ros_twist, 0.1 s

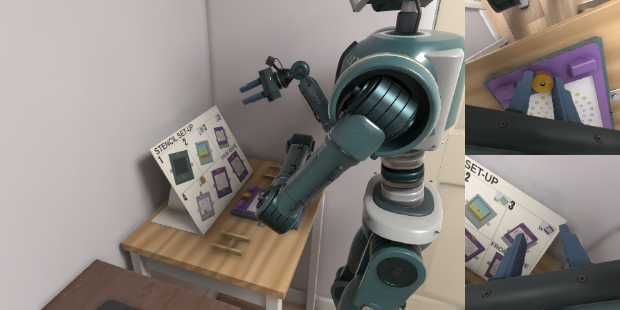R 503 -248 321, 87 27 -41, 47 -71 52, 46. L 254 -65 38, 1 0 -100, 57 82 1, 27. Base. Camera 45 861 674, 38 -81 -44, -91 -40 -4

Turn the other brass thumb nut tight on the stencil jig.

right_twist: {linear: {x: 0.000, y: 0.000, z: 0.000}, angular: {x: 0.00, y: 0.00, z: 0.00}}
right_gripper: {position: 0.046}
left_twist: {linear: {x: -0.002, y: -0.004, z: -0.001}, angular: {x: 0.01, y: 0.04, z: -2.25}}
left_gripper: {position: 0.000}
cmd_vel: {linear: {x: 0.000, y: 0.000}, angular: {z: 0.00}}
